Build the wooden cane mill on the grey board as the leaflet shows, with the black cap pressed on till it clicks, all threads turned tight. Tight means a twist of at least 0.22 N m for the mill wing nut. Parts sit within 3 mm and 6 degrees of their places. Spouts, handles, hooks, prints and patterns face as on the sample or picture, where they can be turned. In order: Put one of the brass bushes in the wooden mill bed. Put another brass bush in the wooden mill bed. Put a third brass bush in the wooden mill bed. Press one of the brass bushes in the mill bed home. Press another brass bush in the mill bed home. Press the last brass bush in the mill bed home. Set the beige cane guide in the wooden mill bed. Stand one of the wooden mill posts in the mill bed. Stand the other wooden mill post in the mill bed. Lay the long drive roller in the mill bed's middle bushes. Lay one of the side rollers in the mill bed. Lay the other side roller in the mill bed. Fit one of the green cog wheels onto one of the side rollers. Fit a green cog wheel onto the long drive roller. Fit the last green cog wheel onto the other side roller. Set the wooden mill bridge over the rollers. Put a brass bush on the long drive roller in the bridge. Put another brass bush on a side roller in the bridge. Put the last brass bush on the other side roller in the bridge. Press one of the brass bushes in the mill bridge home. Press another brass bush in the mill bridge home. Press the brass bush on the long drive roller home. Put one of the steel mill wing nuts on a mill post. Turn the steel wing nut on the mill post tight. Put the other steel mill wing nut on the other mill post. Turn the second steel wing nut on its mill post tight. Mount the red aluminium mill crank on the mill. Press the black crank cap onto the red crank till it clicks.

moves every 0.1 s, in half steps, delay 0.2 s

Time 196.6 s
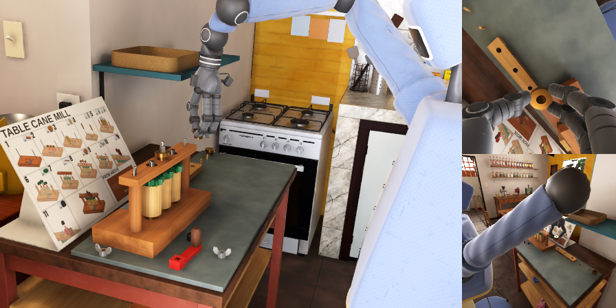C519 R479594574490599499553504415024t500477675i515523677m485523677e585494625

R452450400497500497500e450454416
R450456400497498497500e442474422
R447466400497498497500e434488426
R446474398498498496500e431494423
R453486390498496496500e429500422
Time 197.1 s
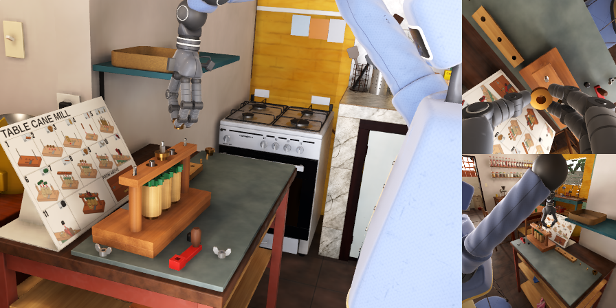C519 R465580544493600497553501415024t500477675i515523677m485523677e567481598

R463502390498496496500e433508428
R475520395498498496500e435516440
R487534402498498496500e441524452
R493542425498498496500e453526469
R498540452498498499500
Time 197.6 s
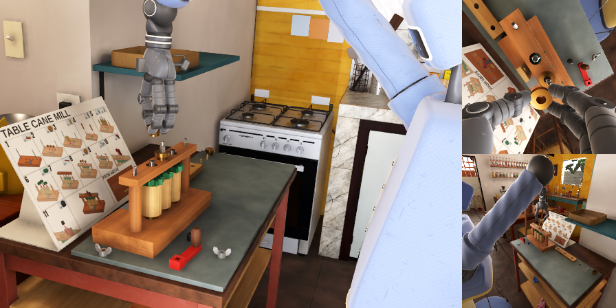C519 R455580518498600496555498417024t500477675i515523677m485523677e552481581

R500522477
hold
hold
R503496497
hold
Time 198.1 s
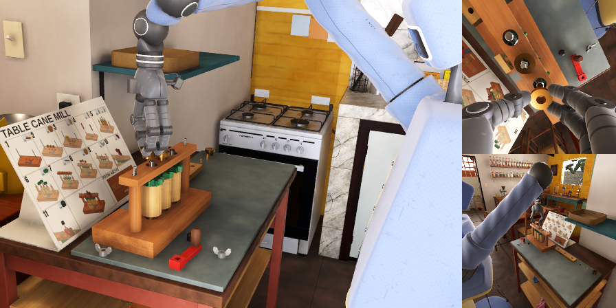C519 R454588507500600495556496417024t500477675i515523677m485523677e545485576

hold
R503500497
hold
hold
hold
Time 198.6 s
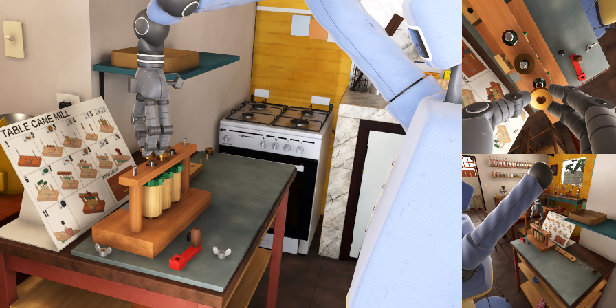C519 R454588507499600495556496417024t500477675i515523677m485523677e545486576

R506504502501500498500
R512508507503500500500
R509510505
R504508501
R501506498
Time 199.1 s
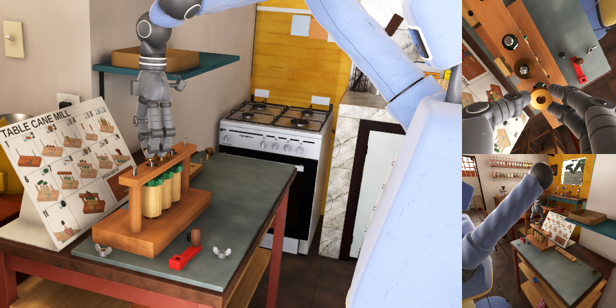C519 R456590508500600496556497417024t500477675i515523677m485523677e545486577

R500504497
R500504497
R501504496
R501502496
R501502498
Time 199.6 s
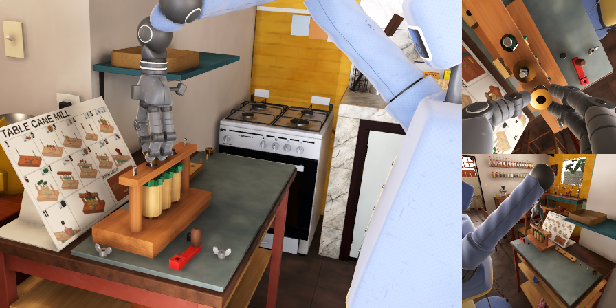C519 R456592508500600496556497417024t500477675i515523677m485523677e545487578

R501504498
R501504496
R501506496
R503506497
R501508498
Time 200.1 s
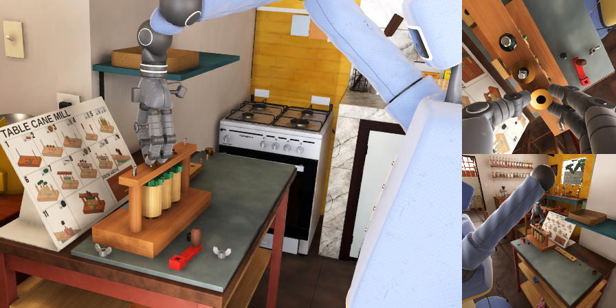C519 R456594508500600496556497417024t500477675i515523677m485523677e544488579

R500510497
hold
hold
R500498497
hold
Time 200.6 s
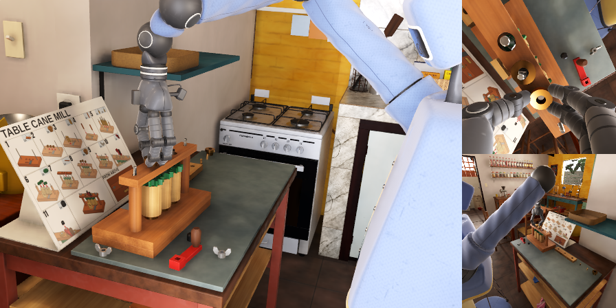C519 R456595508500600496556497417024t500477675i515523677m485523677e544489579

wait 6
Rt500521491m500481493
Rt500510496i500491497m500491497
Rt500499500i500500501m500500501
Rt500499500i500502500m500502500
Rt500498500i500503500m500503500
Rt500497500i500503500m500503500
Ri500502500m500502500
hold
R503496497t500499500i500501500m500501500
R503492497t500498500i500501500m500501500
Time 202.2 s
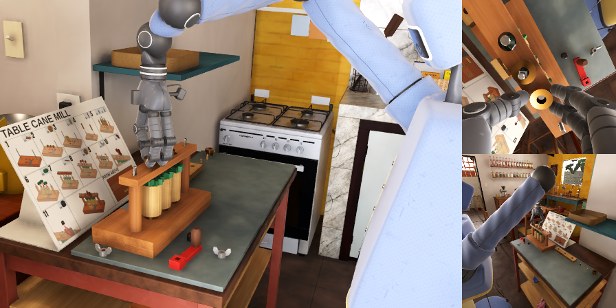C519 R456595508500600496556497417033t500472676i515527678m485527678e543489579

R503484497i500501500m500501500
R501474496t500498501i500501500m500501500
R500466497i500501500m500501500
R501472498
R500486497
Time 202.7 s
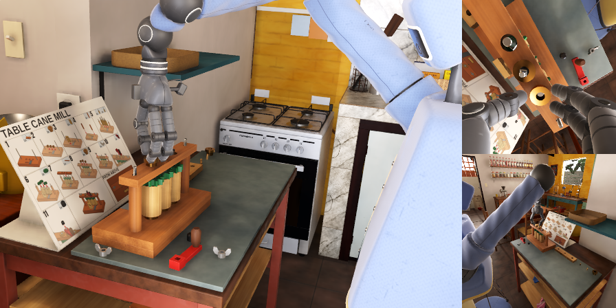C519 R456591508500600496556497417037t500469676i515529678m485529678e545487579

hold
hold
hold
R503498497
R506496502t500495500i500505500m500505500
R516486525503496503500t500487500i500514500m500514500
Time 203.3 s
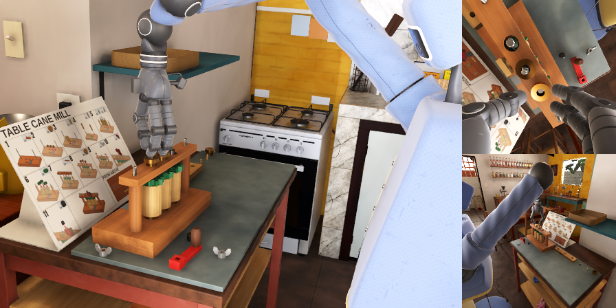C519 R456588508500600496556497417038t500469677i515529678m485529678e546486578

R528476551505492507500t500479500i500521500m500521500
R537472569508492509500t500475500i500525500m500525500e559474545
R542476578508492509500t500474500i500527500m500527500e566474546
R543482581508492509500t500476500i500526500m500527500
R543490586510494510500t500474499i500522500m500527499
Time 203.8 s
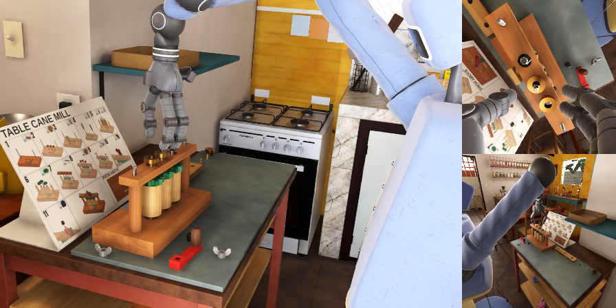C519 R461585519495600499560502420078t500449677i515549678m485549678e555482585

R541498595512496510500t500479500i500523500m500520500
R541504602514496511500t500485500e570494557
R537510604514498511500i500509499m500508500e570498557
R534516607513500513500t500496499e566508558
R527522607513500513500i500501500e560514556
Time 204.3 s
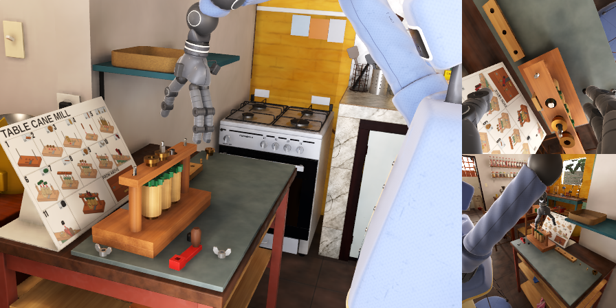C519 R473584548483598509563518425152t500410677i515589678m485587679e578478604

R521524607514502511500
R517526609516502513500
R513528608516502513500e547526550
R510528608514502511500e542528547
R506526607514500511500e539530547
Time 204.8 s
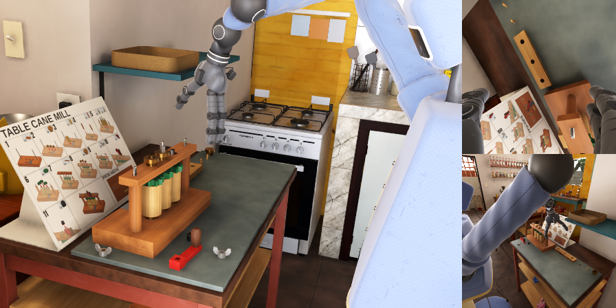C519 R478589576473594519560532427152t500408676i515591678m485591678e591482617

R503526608516500513500e536534547
R500526608517500511500e533538545
R499526610515500510500
R496524610515500510500e533570565
R496524613517500511500e531576566
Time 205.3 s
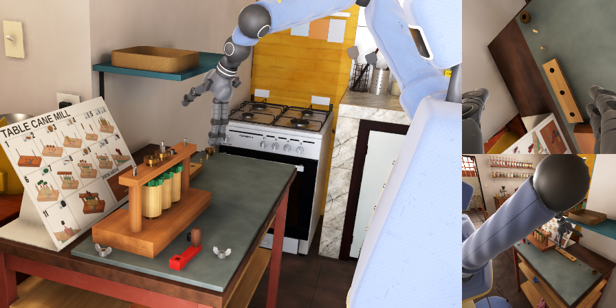C519 R479598608463588531556547432152t500408676i515590678m485591678e602490629

R495524611515500510500e533560552
R492518609515500510500e533548539
R489516609514500508500e529544534
R486514612513500506500e523544532
R482510611513498503500e516548531
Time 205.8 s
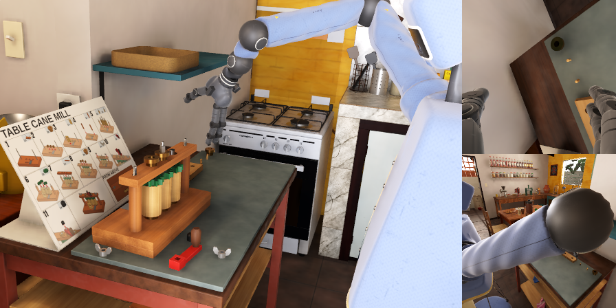C519 R477605639455580541552560440152t500408676i515590678m485591678e611506643

R479510609513498503500e513574541
R481512600510500503500e508592548
R484518580509500502500e504574537
R489518552
R494506521504500501500
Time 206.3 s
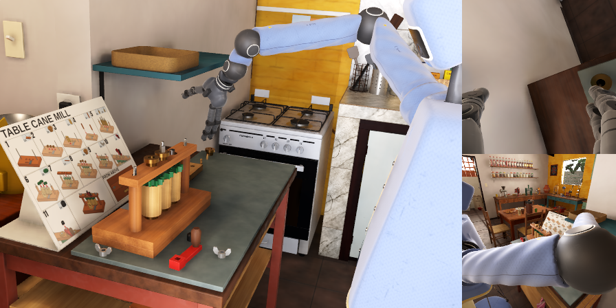C519 R472609669453574548551567447152t500408676i515590678m485591678e616521653

hold
hold
hold
hold
R500498497
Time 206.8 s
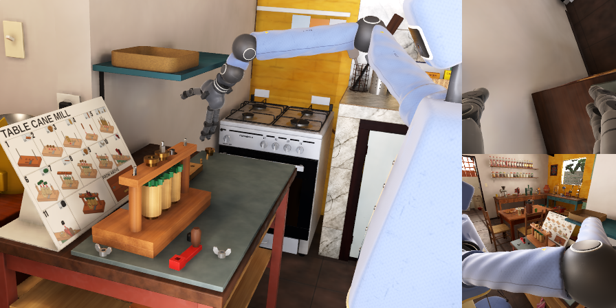C519 R471612677453572550551569449152t500408676i515590678m485591678e615526655

R497496497
hold
hold
R500498497
R500510497
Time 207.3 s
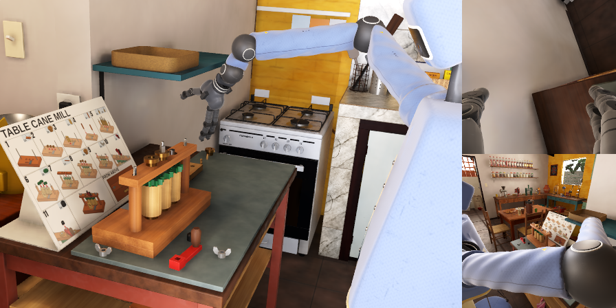C519 R470612677453572550551569449152t500408676i515590678m485591678e615526655

R501524498500502503500
R501530498
R501532498
R500526497
R501520496
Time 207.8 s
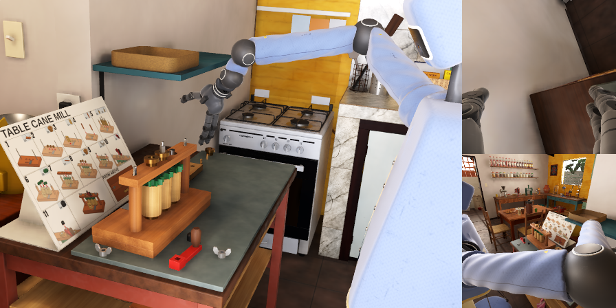C519 R470617677452572551550570448152t500408676i515590678m485591678e615529656

R507510488e503506503
R514502483e509500502
R520496478e513502503
R524496473e517504504
R524496470e516502503
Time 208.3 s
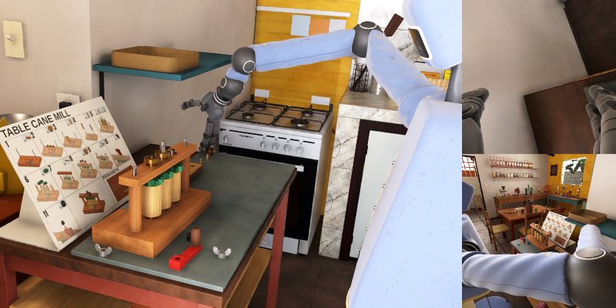C519 R472622676452572551550570448152t500408676i515590678m485591678e615530656

R524496470i500502499m500501499e516502503
R527498470e516502503
R527500470i500504498m500503498e513502503
R521498474m500504498e513502503
R518498478i500504498e510504503
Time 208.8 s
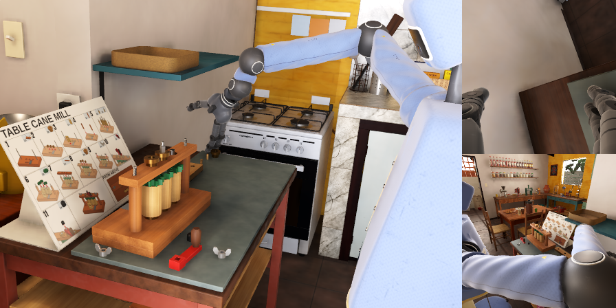C519 R478622669452572551550570448152t500408676i515588679m485588679e619530657

R511498486i500504498m500505498e507504503
R503494493
R498480499i500501500
R496464502i500499501
R497456500i500498501m500499500
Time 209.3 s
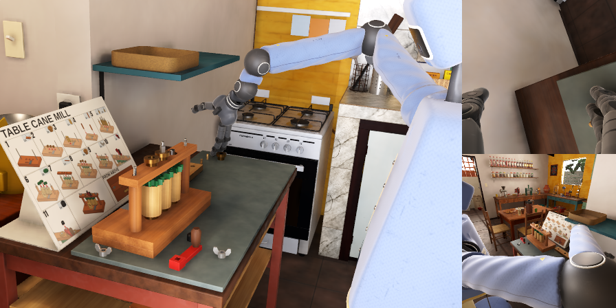C519 R482622665452572551550570448152t500408676i515592677m485591678e621529657

R498456499m500498501
R500470497
hold
hold
hold
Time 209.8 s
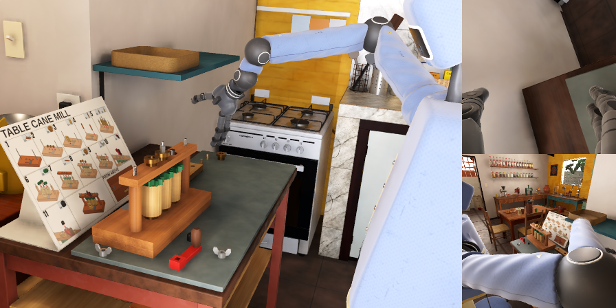C519 R482613665452572551550570448152t500408676i515591678m485591678e622526656

R505496494492506501500t500509500i500491500m500491500
R510498488481512498500t500513500i500488500m500488500e500500500
R515500481474516497500t500512500i500489500m500489500e495494496
R518502478470520496500t500509500i500489500m500489500
R520508478467522494500t500507500i500489500m500489500
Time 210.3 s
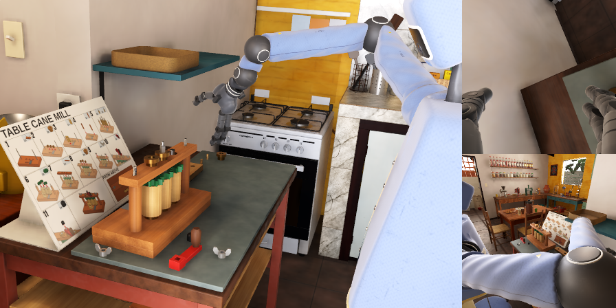C519 R483613664455576548548565441143t500416677i515582679m485582679e622525655

R522512479465526492500t500506500i500489500m500489500
R522512479466528491500t500506500i500489500m500489500
R522512476469528490500t500507500i500489500m500489500
R522512476470528489500t500507500i500489500m500489500
R522512476469528488500t500508500i500489500m500489500e478502498
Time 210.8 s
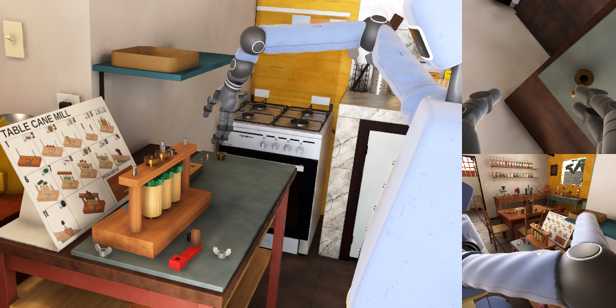C519 R488617659468590531534541415114t500428677i515565678m485566678e620525655

R522514476470528486500t500509500i500489500m500489500e476482488
R520514478473530486500t500509500i500488500m500488500e472482487
R518514478477528484500t500509500i500488500m500488500e469496493
R515516481479524485500t500509500i500488500m500488500e468494492
R509520489486516489500t500509500i500489500m500489500e475488490
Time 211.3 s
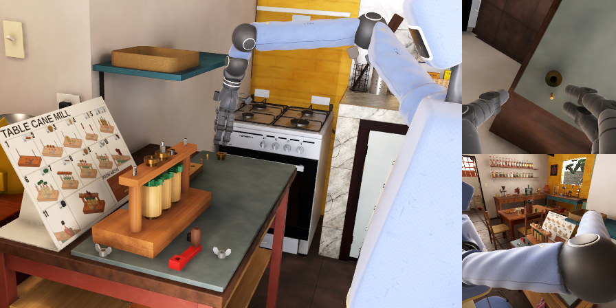C519 R495621653485598511511513401085t500441677i515548678m485548678e615523653

R506520492492508494500t500511500i500494500m500495500e481498495
R502512494t500512500i500496500m500496500e490506500
Rt500512500
R503496497500500500500t500502499i500496499m500495499
R503496497t500509498i500491498m500490498
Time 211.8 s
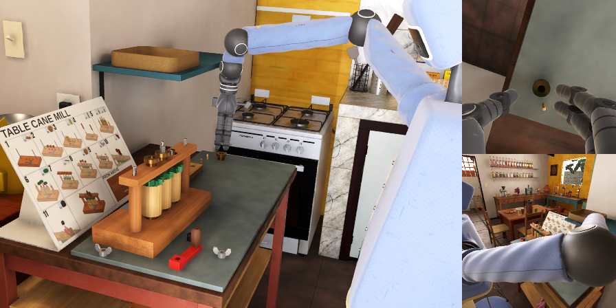C519 R497627650495600500498500400056t500456677i515535678m485536678e610521651

Rt500504499i500498499m500498499
Rt500510498i500495499m500496499
R500508497t500499501i500505501m500505501
R501530496
R501544496500502500500
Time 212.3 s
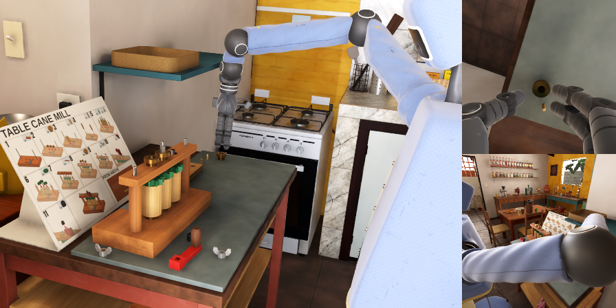C519 R497627650495600500498500400039t500467675i515529677m485529677e610521651

R500542497
R500528497
hold
hold
R501496496
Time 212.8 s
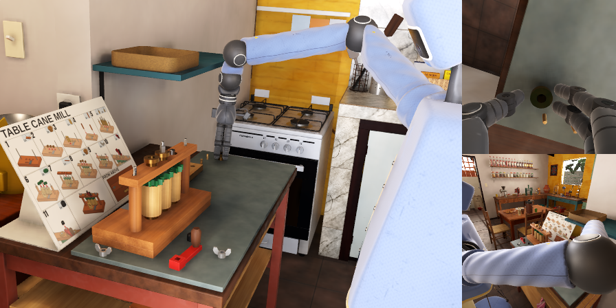C519 R497637650495600500497500400046t500465676i515533678m485533678e608526653

hold
hold
Rt500504500i500496500m500496500
Rt500512500i500488500m500488500
Ri500488500m500488500
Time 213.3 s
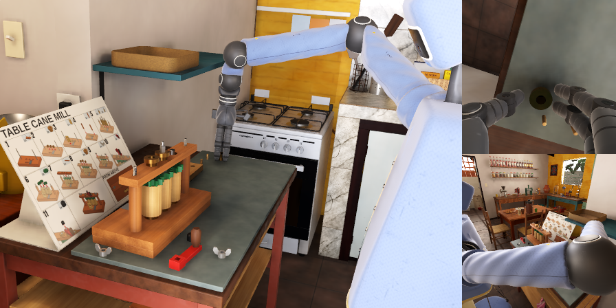C519 R497637649495600500497500400045t500465676i515533678m485533678e608526654

Rt500504500i500497500m500498500
Rt500506497i500496498m500495498
Rt500516494i500489496m500488496
Rt500524490i500482493m500480493
Ri500482494
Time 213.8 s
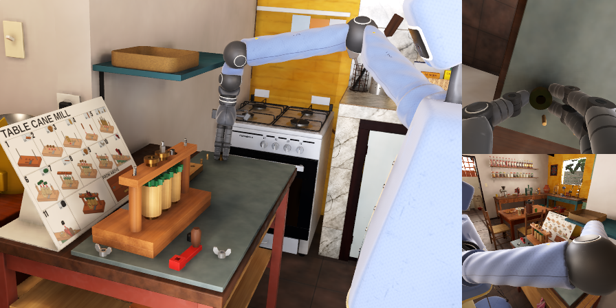C519 R497637649495600500497500400027t500475676i515524678m485525678e608526654

R501492498t500523490i500481493m500479492
R501476496i500482494
R498458486500498500500t500518493i500486495m500483494e499480492
R495448458502490501500t500516494i500488496m500485495e497472487
R492444430503484503500t500517494i500487496m500484495e496470486
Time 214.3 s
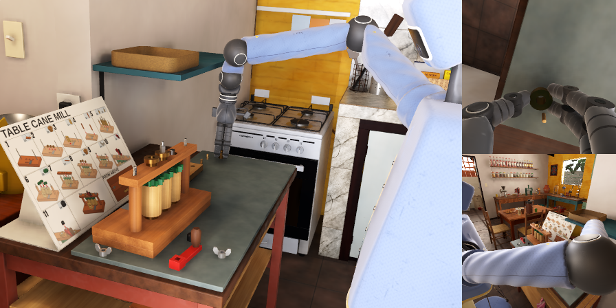C519 R497634649495600500498500400024t500477675i515522677m485524678e609526653

R489446412503480503500t500520492i500485495m500482494e493470484
R485448403500478503500t500522491i500483494m500480493e485470480
R484448399500476500500t500524490i500482494m500479493
R480448401500476500500
R475446400500476500500
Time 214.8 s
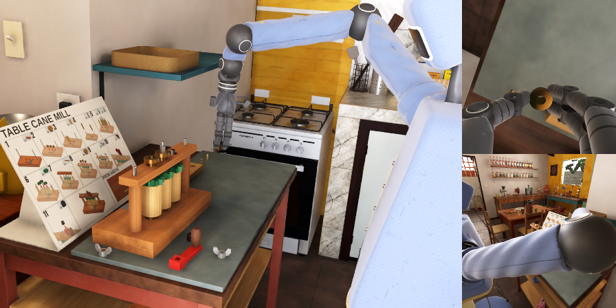C519 R495621628492600501515502401024t500476676i515522677m485524678e607516648

R477448402500476497500e458462466
R477448402500476497500e456454456
R475448400500476497500e460436442
R475448400500476497500e461438440
R474446402498476499500e462454449
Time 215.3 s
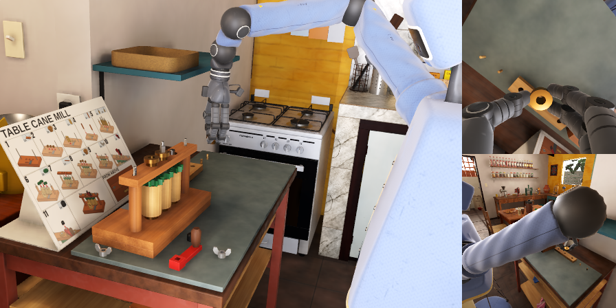C519 R488607601494600500537503407024t500477676i515522677m485524678e597505639

R474450405498476499500e462466454
R474450405498476499500e459468452
R471450402497476497500e455470448
R468450402497476497500e452472445
R465456403498474496500e450474441
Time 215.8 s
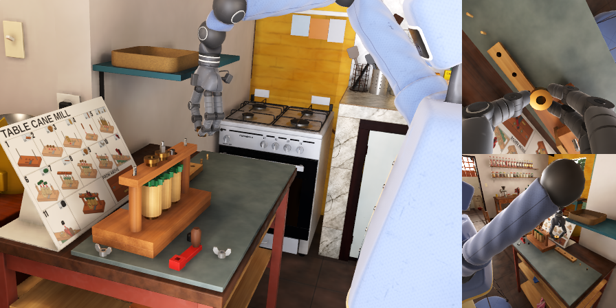C519 R481594575496600499557502418024t500477676i515522677m485524678e586490622

R464462401498474496500e445478438
R459472398497474497500e441484437
R458484399497474497500e438492437
R458500402497474497500e435500440
R460512409497476497500
